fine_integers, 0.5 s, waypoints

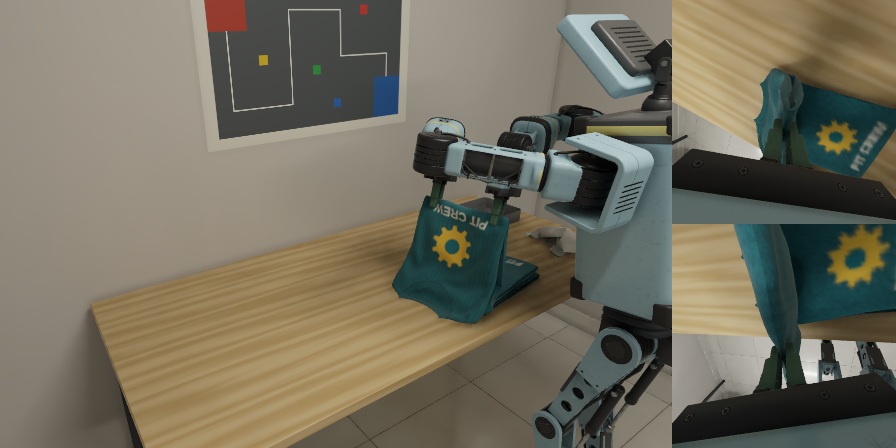R 261 231 265, -6 25 -97, 22 -94 -25, 7. L 459 278 264, -6 25 -97, 21 -94 -26, 7. Base. Camera -590 1231 779, 80 -46 -39, -50 -86 -2
26131,23108,26545,-28676,-3307,423,737,45858,27774,26444,-28637,-3215,532,704,0,0,0

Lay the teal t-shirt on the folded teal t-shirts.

29312,8893,13926,-27193,-3041,562,445,49094,13640,13583,-27167,-2997,676,478,-2,19,2
